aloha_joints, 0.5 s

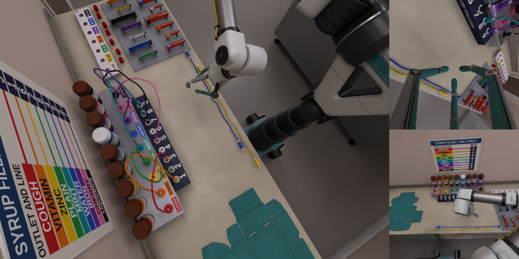R joints 106 65 -114 135 -119 94 -35, 408 -324 105, 33 -39 -86, 20 -86 46, 32, tips 0 -23 200, 20 11 200, -19 11 200. Torso joints 391. Base. Camera 624 -16 784, -18 -20 -96, -88 48 7
[1.857, 1.126, -1.982, 2.357, -2.078, 1.644, -0.615, 0.19, 0.000, -0.023, 0.200, 0.020, 0.011, 0.200, -0.019, 0.011, 0.200, 0.391, 0.000, 0.000, 0.000]

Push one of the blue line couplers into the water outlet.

[1.677, 1.248, -2.019, 2.241, -2.199, 1.862, 0.260, 0.19, 0.000, -0.023, 0.200, 0.020, 0.011, 0.200, -0.019, 0.011, 0.200, 0.391, 0.000, 0.000, 0.000]
